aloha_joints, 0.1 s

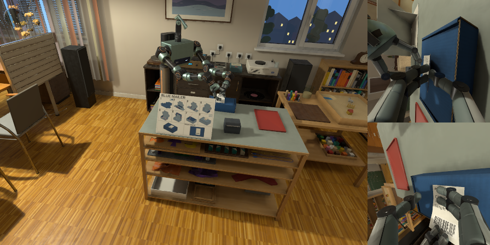R joints 57 -6 52 16 -71 153, 800 -104 924, 57 35 -74, -64 -38 -67, 30, tips 0 -24 145, 12 23 147, -12 23 146. L joints 53 -8 46 50 -72 -60, 733 -34 915, 32 -82 -48, -30 39 -87, 0, tips 0 7 144, 12 -6 146, -12 -6 147. Torso joints 627. Base. Camera 1857 -1515 1754, -62 57 -54, 66 75 3
[0.922, -0.143, 0.810, 0.880, -1.250, -1.045, 0.00, 0.000, 0.007, 0.144, 0.012, -0.006, 0.146, -0.012, -0.006, 0.147, 0.996, -0.099, 0.901, 0.275, -1.237, 2.667, 0.24, 0.000, -0.024, 0.145, 0.012, 0.023, 0.147, -0.012, 0.023, 0.146, 0.627, 0.000, 0.000, 0.000]

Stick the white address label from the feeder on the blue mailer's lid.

[0.934, -0.142, 0.787, 0.887, -1.251, -1.058, 0.00, 0.000, -0.006, 0.138, 0.012, 0.005, 0.141, -0.012, 0.005, 0.142, 0.988, -0.101, 0.908, 0.272, -1.236, 2.667, 0.24, 0.000, -0.024, 0.145, 0.012, 0.023, 0.147, -0.012, 0.023, 0.146, 0.627, 0.000, 0.000, 0.000]
